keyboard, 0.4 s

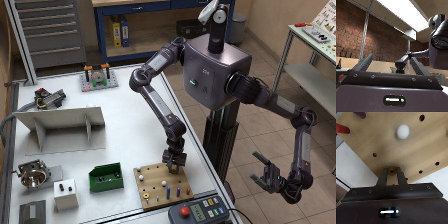R 68 1247 999, 0 100 0, -98 0 22, 26. L 375 964 809, -79 -57 23, 29 0 96, 110. Base. Camera 1282, 2 65 76, 100 -3 0

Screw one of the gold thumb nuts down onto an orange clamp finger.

R> a18 r34 w17 e1 x6
